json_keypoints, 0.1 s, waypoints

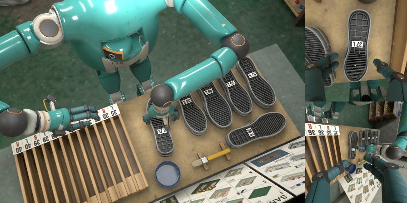R 397 -204 307, 1 71 -70, -1 70 71, 36, tips 0 -27 146, 12 26 147, -12 26 147. L 423 31 107, -1 0 -100, -17 -99 0, 84, tips 0 51 146, 12 -50 147, -12 -50 147. Base. Camera 727 -110 1118, -35 13 -93, 38 92 -2
{"right": {"points": [396.0, -288.9, 391.2, 396.9, -223.4, 286.8, 396.5, -183.8, 326.8], "thumb": [0.0, -27.3, 145.8], "index": [11.5, 26.0, 146.8], "middle": [-11.5, 26.0, 146.8]}, "left": {"points": [423.5, 30.6, 227.2, 414.2, -20.6, 107.3, 431.4, 81.8, 107.2], "thumb": [0.0, 50.8, 145.9], "index": [11.5, -50.3, 146.5], "middle": [-11.5, -50.0, 146.8]}, "base": [0.0, 0.0, 0.000]}

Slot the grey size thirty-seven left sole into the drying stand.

{"right": {"points": [395.8, -289.0, 391.3, 396.7, -223.3, 287.0, 396.3, -184.1, 326.7], "index": [11.5, 25.7, 147.0], "middle": [-11.5, 25.7, 147.0]}, "left": {"points": [425.5, 28.2, 204.7, 416.1, -23.1, 84.8, 433.2, 79.6, 84.7], "thumb": [0.0, 51.1, 145.9], "index": [11.5, -50.1, 146.4], "middle": [-11.5, -50.0, 146.7]}, "base": [-0.3, -0.2, 0.000]}
